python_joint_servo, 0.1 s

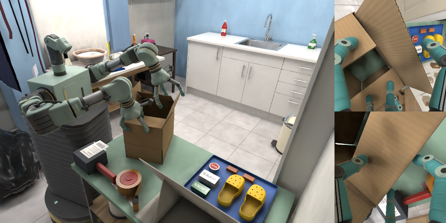R joints 109 34 -90 87 -95 97 -71, 547 -109 989, 7 38 -92, 11 -92 -37, 91, tips 0 -53 147, 46 27 146, -46 28 146. L joints 118 9 -93 65 -125 112 26, 639 51 1071, 43 7 -90, 89 12 44, 123, tips 0 69 147, 63 -34 146, -60 -34 147. Torso joints 218. Base. Camera 956 -844 1544, -30 81 -50, 94 35 1
right.servo_j([1.898, 0.602, -1.563, 1.514, -1.661, 1.695, -1.238])
right.gripper.move(0.091)
right.move_thumb(0.000, -0.053, 0.147)
right.move_index(0.046, 0.027, 0.146)
right.move_middle(-0.046, 0.028, 0.146)
left.servo_j([2.059, 0.164, -1.631, 1.128, -2.188, 1.947, 0.455])
left.gripper.move(0.123)
left.move_thumb(0.000, 0.069, 0.147)
left.move_index(0.063, -0.034, 0.146)
left.move_middle(-0.060, -0.034, 0.147)
torso.move(0.218)
base.move(0.000, 0.000, 0.000)

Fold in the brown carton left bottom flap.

right.servo_j([1.898, 0.601, -1.563, 1.513, -1.661, 1.694, -1.237])
right.gripper.move(0.090)
right.move_thumb(0.000, -0.054, 0.147)
right.move_index(0.046, 0.026, 0.146)
right.move_middle(-0.045, 0.025, 0.146)
left.servo_j([2.011, 0.155, -1.622, 1.166, -2.211, 1.909, 0.529])
left.gripper.move(0.119)
left.move_thumb(0.000, 0.069, 0.146)
left.move_index(0.054, -0.036, 0.148)
left.move_middle(-0.060, -0.034, 0.146)
